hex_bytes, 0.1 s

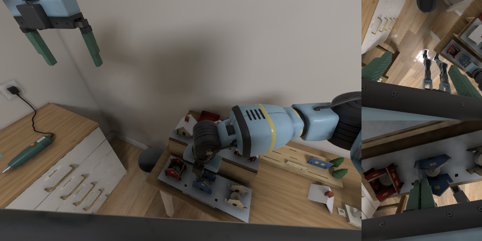R 66 511 227, 0 100 0, 91 1 -42, 2. L -266 154 355, 0 100 0, 100 0 -5, 110. Base. Camera 1415, 0 72 69, 100 0 0

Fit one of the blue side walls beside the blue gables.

80080081D800800800FFF800800800800800800000800800800
